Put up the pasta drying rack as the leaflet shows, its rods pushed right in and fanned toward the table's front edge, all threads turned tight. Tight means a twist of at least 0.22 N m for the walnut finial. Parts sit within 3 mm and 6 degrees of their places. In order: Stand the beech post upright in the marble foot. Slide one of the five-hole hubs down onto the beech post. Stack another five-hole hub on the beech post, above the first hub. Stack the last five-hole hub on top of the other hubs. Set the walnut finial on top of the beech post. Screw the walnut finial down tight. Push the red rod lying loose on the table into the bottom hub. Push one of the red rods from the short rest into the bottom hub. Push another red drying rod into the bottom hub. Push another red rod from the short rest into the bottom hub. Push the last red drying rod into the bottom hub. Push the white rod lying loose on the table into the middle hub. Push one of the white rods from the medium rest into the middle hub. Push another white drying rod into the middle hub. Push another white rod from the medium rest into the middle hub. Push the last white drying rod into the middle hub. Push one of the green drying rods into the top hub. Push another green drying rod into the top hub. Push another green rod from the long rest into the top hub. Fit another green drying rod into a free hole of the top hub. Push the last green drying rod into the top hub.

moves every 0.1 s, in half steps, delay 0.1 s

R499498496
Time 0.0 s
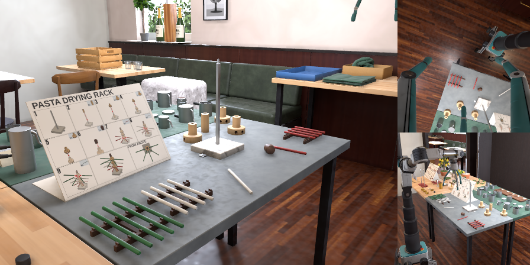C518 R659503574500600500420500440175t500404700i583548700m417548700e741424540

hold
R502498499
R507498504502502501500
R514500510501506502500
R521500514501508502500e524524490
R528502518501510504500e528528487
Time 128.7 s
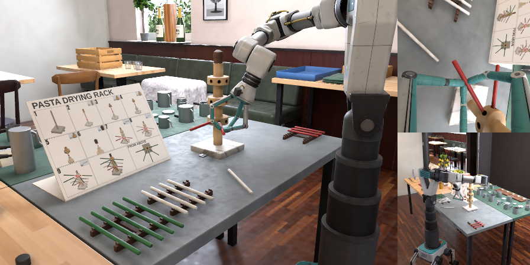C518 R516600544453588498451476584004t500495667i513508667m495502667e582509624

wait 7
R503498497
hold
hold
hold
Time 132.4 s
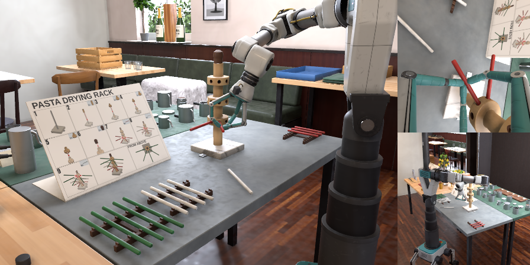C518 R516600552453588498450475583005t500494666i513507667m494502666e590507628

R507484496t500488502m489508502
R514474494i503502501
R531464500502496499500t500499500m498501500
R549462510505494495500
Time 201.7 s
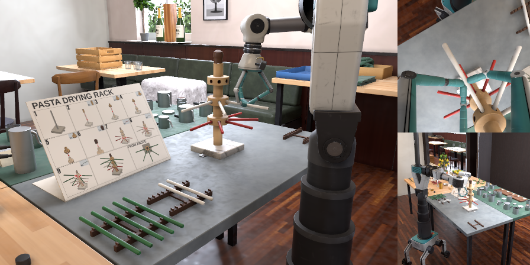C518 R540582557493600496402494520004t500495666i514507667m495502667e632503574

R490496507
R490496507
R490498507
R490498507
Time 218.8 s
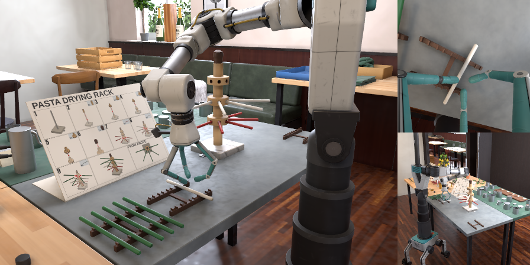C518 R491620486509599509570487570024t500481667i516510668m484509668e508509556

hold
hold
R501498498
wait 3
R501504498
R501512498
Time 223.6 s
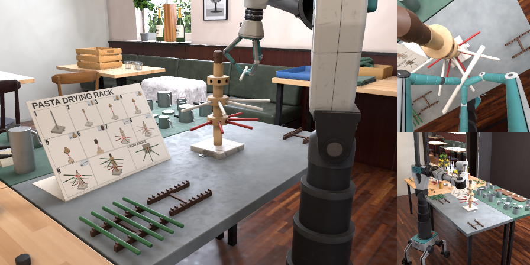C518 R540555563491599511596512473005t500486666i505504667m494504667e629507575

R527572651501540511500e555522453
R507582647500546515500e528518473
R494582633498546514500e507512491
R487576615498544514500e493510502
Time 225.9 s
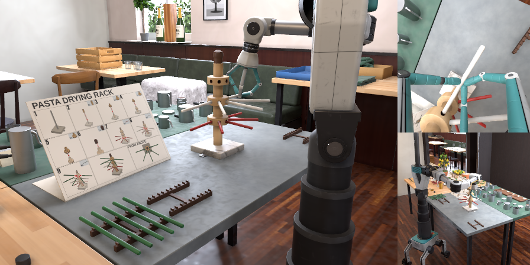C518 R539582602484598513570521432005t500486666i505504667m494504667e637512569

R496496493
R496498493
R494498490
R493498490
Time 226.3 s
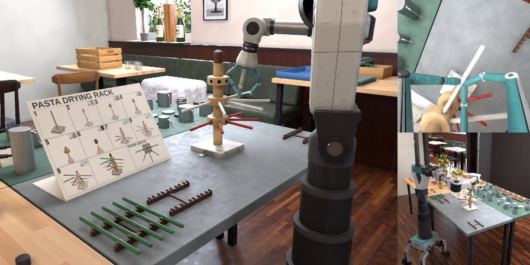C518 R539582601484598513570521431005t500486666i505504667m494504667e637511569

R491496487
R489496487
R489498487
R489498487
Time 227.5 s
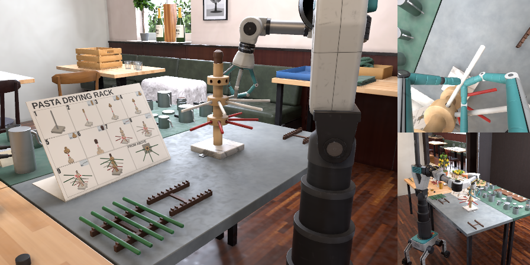C518 R535582597484598513570521431005t500486666i505504667m495504667e634511571

hold
R499496496t500506497i492495495m507495495
R499494496t500502499i500499498m500499498
Rt500497501i508504500m492504500
R501492496t500495501i511506500m489505500
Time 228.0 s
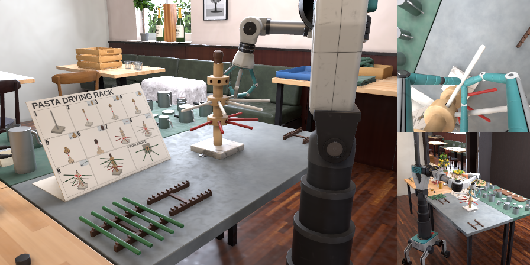C518 R535581597484598513570521431008t500485667i507505667m493505666e634511571

R503484497t500495501i511505501m488505501
R506470500i505503501m495502501
R502446507t500499500
R493422519m501500500e489496509
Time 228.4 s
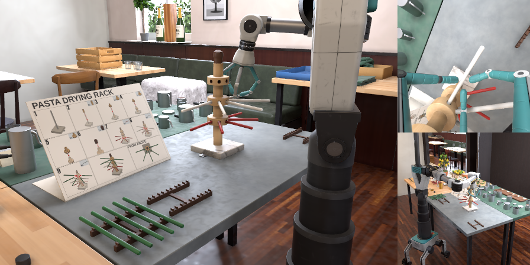C518 R535578597484598513570521431026t500481667i517510668m483510668e634511571

R470404541i499499500e461484529
R445396562e436470544
R420398571e407458557
R401408566
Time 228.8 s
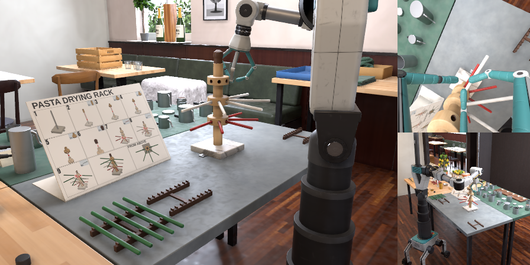C518 R528562606484598513570520431025t500481667i516509668m483510668e626507577

R386436543
R375470515502500501500
R366508483
R362536460
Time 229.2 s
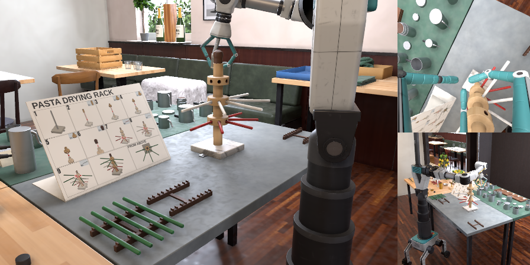C518 R512555611484598512570520431025t500481667i516509668m483510668e611499584

R362550435
R367556417
R379550398e388472508
R392542381e389476504
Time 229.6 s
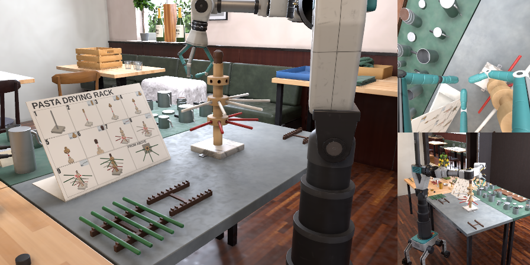C518 R486564600484598513570520431025t500481667i516509668m483510668e587491589

R411530363e401478499
R429518352499498502500e406480495
R446508342e417478492
R459502335
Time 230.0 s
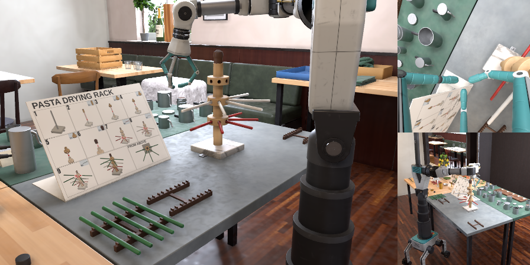C518 R474568580484598513570521432025t500481667i516509668m483510668e574488589

R466498333
R468496331500498500500
R470498332
R470502332498496499500e390482463
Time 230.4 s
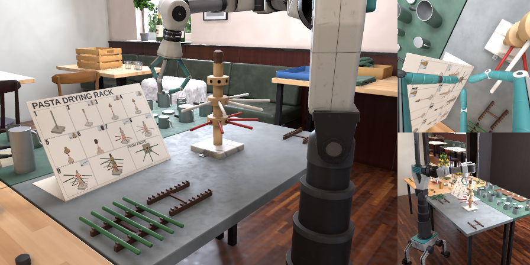C518 R468569553484598513571521432025t500481667i516509668m483510668e558484586

R473512335497494497500e388486456
R475522335497490497500e387488450
R481536337495486496500
R486548340495484496500
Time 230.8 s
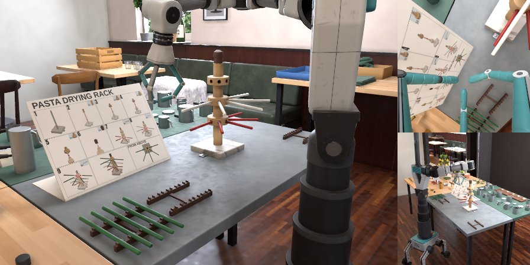C518 R463571527485598512573520435025t500481667i516509668m483510668e539481579

R493562345495480496500
R498574350493476496500e404534434
R502586357491472495500
R505594364491470493500
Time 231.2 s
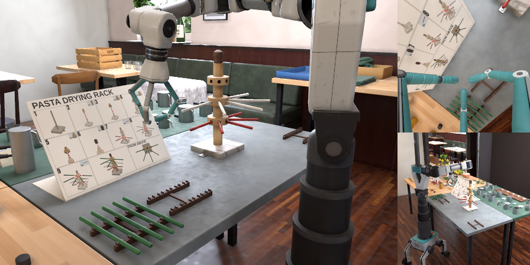C518 R461582501486599508581516443025t500481667i516509668m483510668e520484568

R508600367491468495500
R508602367491466495500
R509602370490466497500
R509600372490468497500
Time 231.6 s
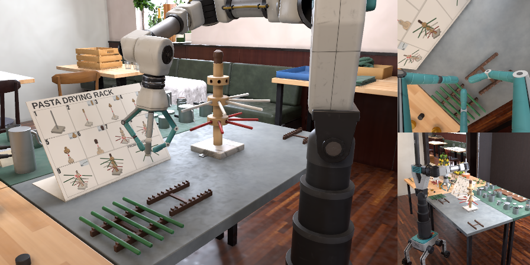C518 R462598479489599501590510458025t500481667i516509668m483510668e507494556

R509596378490470497500e451572422
R508588388490472497500e460566427
R507572408492476500500
R505554429494482500500
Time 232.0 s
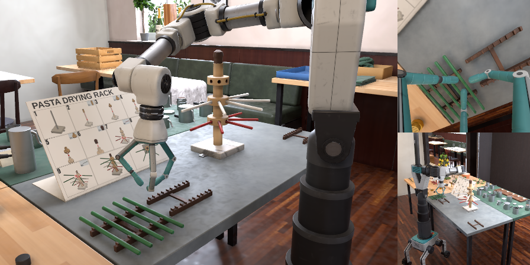C518 R464615458492599493597506475025t500481667i516509668m483510668e496508539

R505534454496488501500
R504518472
R502508486
hold
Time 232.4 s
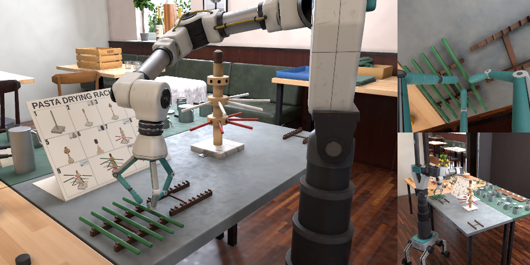C518 R464620452492599491598506480025t500481667i516509668m483510668e495512535

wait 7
R502498499
hold
hold
R502506501
R502514501
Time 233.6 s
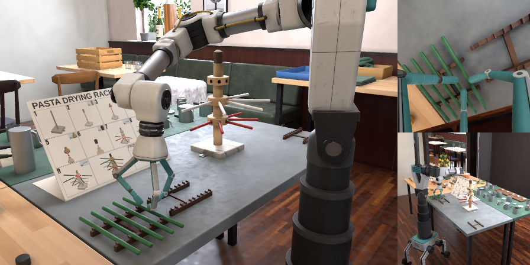C518 R464620452492599491598506480025t500481667i516509668m483510668e495512535

R502524501
R502528501t500503500i497499500m502498500
R502526501t500505500i495497500m504497500
R502518501t500505500m504498500
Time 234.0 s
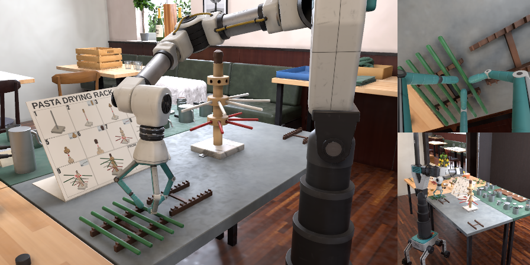C518 R464624452492599491598506480024t500481667i515509668m484509668e495514535

R502510501t500505500i495497500m505498500
Rt500505500i500500499m505498500
Rt500505500m504498500
Rt500505500m505497500
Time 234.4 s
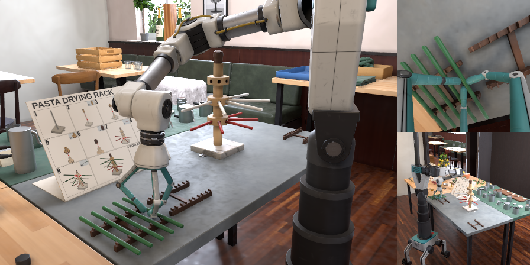C518 R464626452492599491598506480012t500489668i512507668m490506668e495516535

Rt500505500m505497500
Rt500505500i500500501m505498500
Rt500506499m505498499
Rt500502498i498498499m503499498
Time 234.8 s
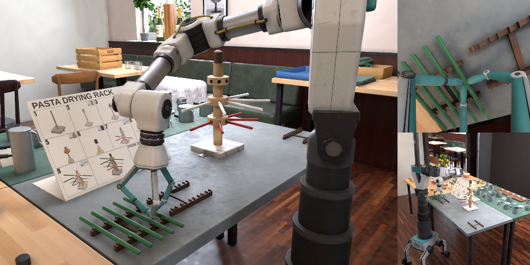C518 R464626452492599491598506480007t500493668i514508668m494503668e495516535

Rt500504496i493496496m506497496
Rt500506495i490494494m509495494
R501498498i491495495m508496495
R501488498t500504497i493496496m506498496
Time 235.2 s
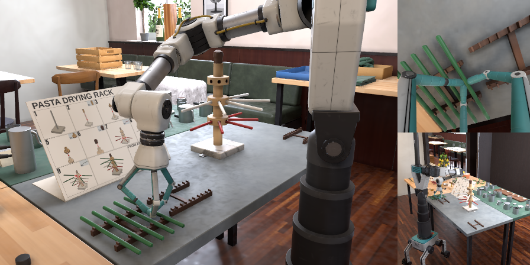C518 R464626452492599491598506480004t500494667i513508667m495502667e495516535

R501474498499498502500i493496497
R504450509501494502500
R508430525503486503500
R514418554505474504500
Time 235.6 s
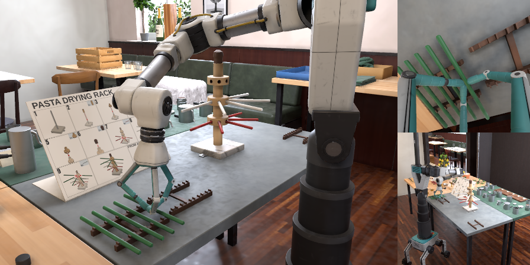C518 R465623453492599491598507481004t500494666i513508667m495502667e496514536

R521418583510460503500e532428571
R528416609513446504500e548418588
R531414627517438505500e561414594
R535412636517434505500e578418601
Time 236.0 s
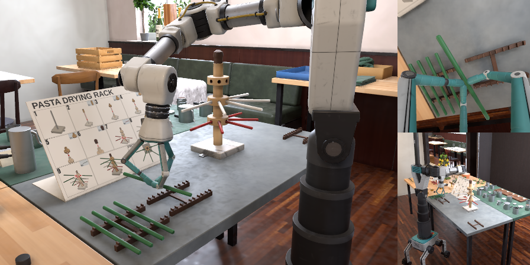C518 R467610464491599493600509501004t500494666i513508667m495502667e500503546

R535410636518434503500t500505497i492495496m506497496e589420599
R535408636518434503500m507497496e600422596
R535408636520432502500t500506497i490494495m508496495
R535408636520432502500
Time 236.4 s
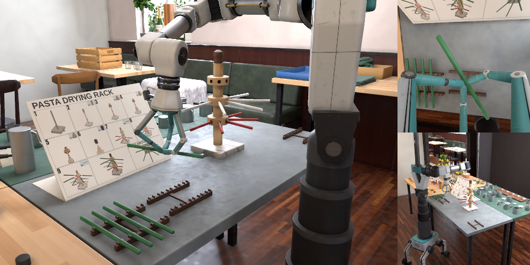C518 R472596488489599499592511538004t500495666i513508667m495502666e513489563

R535408636521432500500
R535410636519432497500e637458575
R535410636521432498500e636468563
R535410636522434496500t500505497i492495496m507497496e638476555
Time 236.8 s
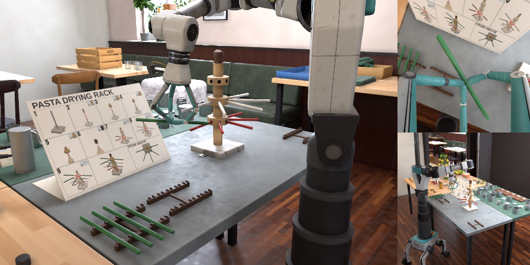C518 R478581511487599505571506570004t500495666i512507667m495502666e534480576

R535414634522436496500t500504498i494496497m506498497e639488547
R532420623520440495500i493496497e630500538
R530432608516448494500t500505497i492495496m507497496e613504527
R530456585514462496500t500504497i493496496m506498496e595516522
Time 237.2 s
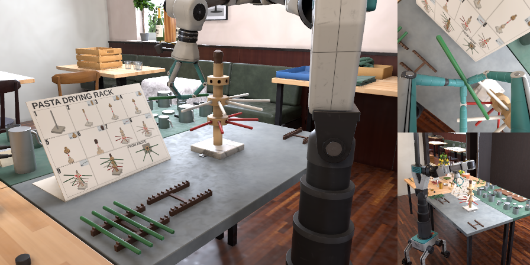C518 R483567534485598511541496591004t500495666i513508667m495502667e557477585

R531482567509476496500t500504498m506498497e577522515
R527498545
R520504526502494499500
R512502510502498499500
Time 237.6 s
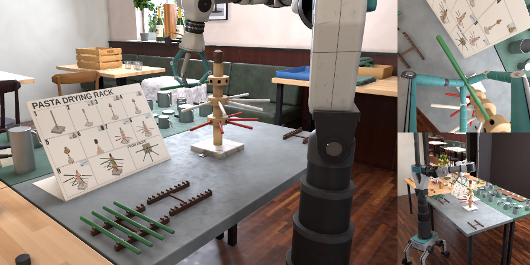C518 R488562547485598514524490597004t500494666i513508667m495502667e570479587

hold
hold
hold
R501498498
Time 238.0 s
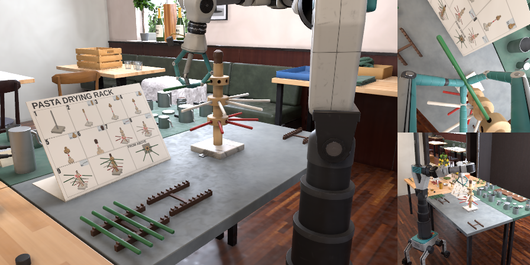C518 R489563548485598515523489597004t500494666i513508667m495502667e572480588

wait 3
R503498497499498502500
R504498499
R506498500
R508496502
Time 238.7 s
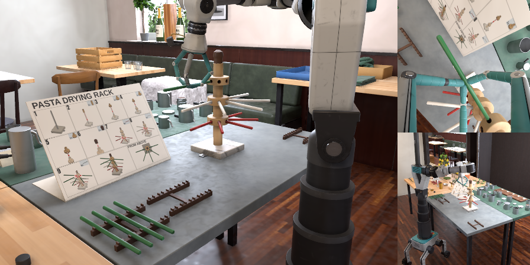C518 R489563549485598514523489597004t500494666i513508667m495502667e572481588

R508496502
R505496504
R506498502
R505498504
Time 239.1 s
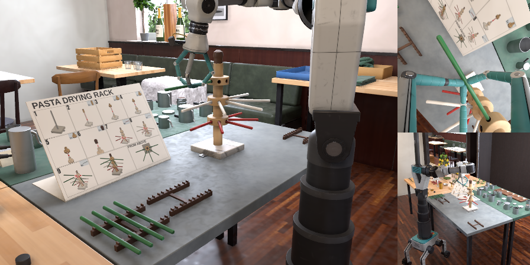C518 R490563549484598514523490597004t500494666i513508667m495502667e574481588

R507498504
R510498507
R510496507
R512496508
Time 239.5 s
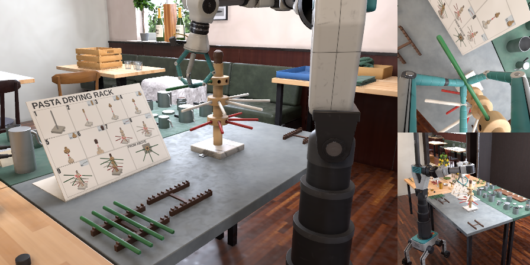C518 R491563551484598514523490597004t500494666i513508667m495502667e577483588

R510496507
R512498508
R512498508
R512498508
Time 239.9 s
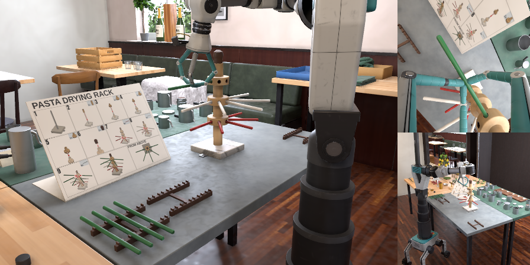C518 R493563552484598514523490597004t500494666i513508667m495502667e579483589

R510498507
R509498507
hold
hold
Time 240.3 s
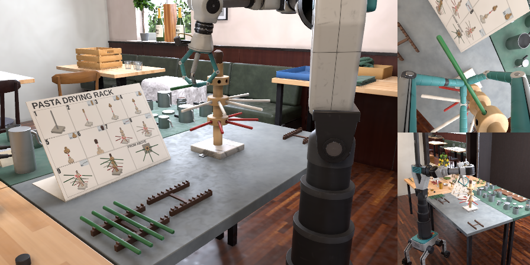C518 R494563554484598514523490597004t500494666i513508667m495502667e582485589

hold
R503496497
R503494497t500500499i496497498m502500498
Rt500493500i500500499m495504500
R501492496t500488501i503502500m490507501
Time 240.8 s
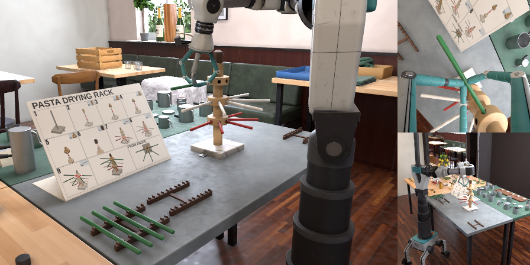C518 R495563554485598514523489597005t500493666i513507667m495502667e582485589

R502484494t500488501i503502500m489508501
R501474488500498500500i503502501
R499462475500492500500t500498500m497502500
R494460461501484498500
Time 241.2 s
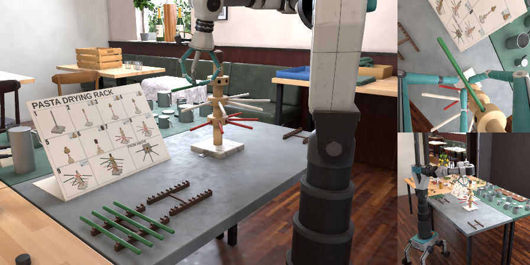C518 R495561554484598514522490597025t500481667i516509667m484509667e582485589

R486476440501468496500m501500500
R476500421502454492500e438468493
R468524398505438491500e410462487
R463540380505426489500e386460479
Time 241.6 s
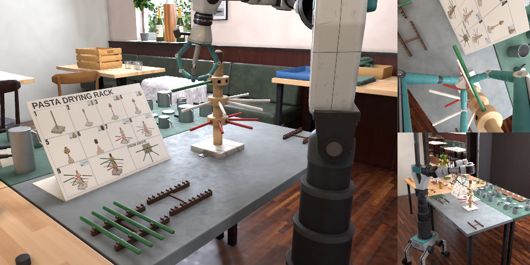C518 R492558544484598512504489599025t500481667i516509668m484510667e571479587

R459550364505416489500
R457556357505410489500
R455562357505406491500
R457568357503404490500e356504441
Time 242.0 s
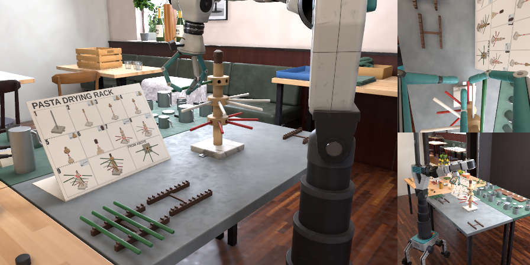C518 R485566522486599509458486590025t500481667i516509668m484510667e546474581

R458574360502404492500e362516435
R459580362502404494500e367526426
R458586366501404496500e378538425
R459590370501404496500
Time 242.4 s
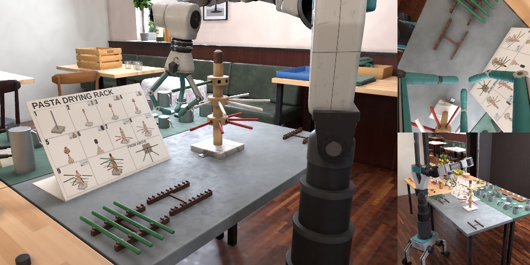C518 R479577502488599505421488560025t500481667i516509668m484510667e528475572

R459592372501404498500
R461594373501404498500
R461596373500404500500
R461596373501406502500
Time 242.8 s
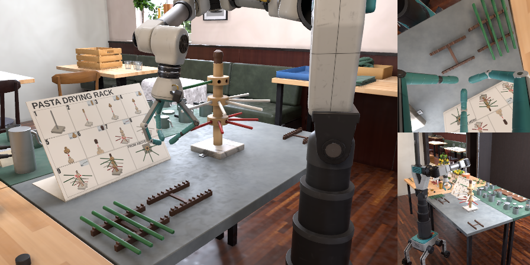C518 R472592481490599499401490510025t500481667i516509668m484510667e509484557

R462594375499406502500e428570399
R463590380499410504500
R467582393499418504500
R472570407498430506500
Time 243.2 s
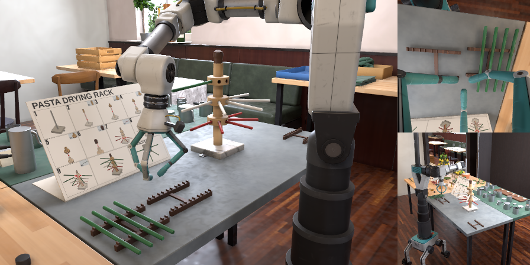C518 R464610459492599494412490453025t500481667i516509668m484510667e493498536

R478554430499446504500
R484540446499460504500
R489526464499474504500
R494514478499484502500
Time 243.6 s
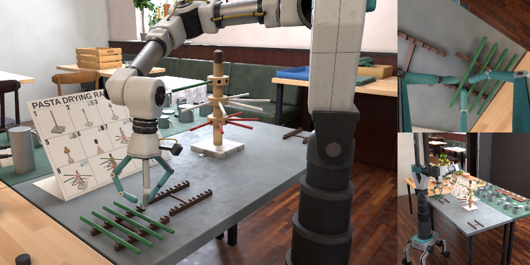C518 R461618448492599492429489430025t500481667i516509668m484510667e490504528

R499506489499492502500
hold
hold
hold
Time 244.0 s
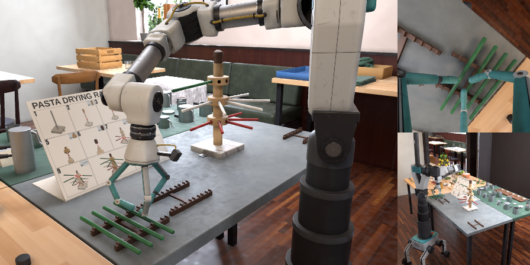C518 R460620445492599491435488425025t500481667i516509668m484510667e490506526

hold
R501498498
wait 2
R501506498
R502512499
R502522499
